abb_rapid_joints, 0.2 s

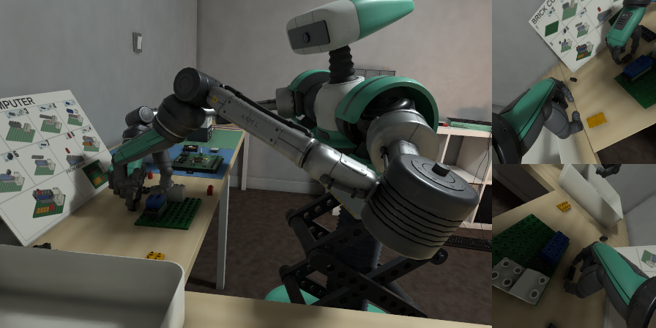R joints 93 19 -78 65 99 -62 -41, 627 27 23, -1 0 -100, 17 98 0, 25, tips 14 19 124, 15 75 125, 6 44 74, -10 40 66, -22 39 60. L joints 80 68 -49 114 71 -75 27, 561 253 140, 0 0 -100, -96 26 0, 11, tips 17 -28 107, 18 -66 108, 6 -43 74, -10 -40 66, -21 -39 59. Torso joints 132. Base. Camera 464 778 379, -15 -94 -31, -99 14 6
T_ROB_R: MoveAbsJ [93.1,18.8,-77.8,64.7,99.2,-62.3,-41.2], vmax, fine, tool0;
T_ROB_R: g_MoveTo 25.1;
T_ROB_R: Set_thumb [14.5,19.2,124.4];
T_ROB_R: Set_index [15.0,75.1,125.3];
T_ROB_R: Set_middle [6.4,43.6,73.9];
T_ROB_R: Set_ring [-9.8,40.4,65.9];
T_ROB_R: Set_little [-21.6,39.3,59.8];
T_ROB_L: MoveAbsJ [79.8,68.1,-49.4,114.4,71.0,-75.0,26.8], vmax, fine, tool0;
T_ROB_L: g_MoveTo 11.4;
T_ROB_L: Set_thumb [17.5,-28.3,106.7];
T_ROB_L: Set_index [17.6,-65.9,107.7];
T_ROB_L: Set_middle [6.4,-43.5,74.4];
T_ROB_L: Set_ring [-10.1,-40.3,66.2];
T_ROB_L: Set_little [-21.5,-38.9,59.1];
Set_torso [131.7];
Set_base [0.0,0.0,0.0];

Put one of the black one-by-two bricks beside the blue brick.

T_ROB_R: MoveAbsJ [93.2,18.8,-77.8,64.6,99.2,-62.3,-41.2], vmax, fine, tool0;
T_ROB_R: g_MoveTo 21.9;
T_ROB_R: Set_thumb [14.5,23.2,124.4];
T_ROB_R: Set_index [14.9,72.1,125.3];
T_ROB_R: Set_middle [6.3,43.6,74.0];
T_ROB_R: Set_ring [-9.8,40.4,66.0];
T_ROB_R: Set_little [-21.5,39.3,59.9];
T_ROB_L: Set_thumb [17.5,-28.9,106.2];
T_ROB_L: Set_middle [6.4,-43.6,73.6];
T_ROB_L: Set_ring [-10.1,-40.2,66.0];
T_ROB_L: Set_little [-21.4,-39.4,58.9];
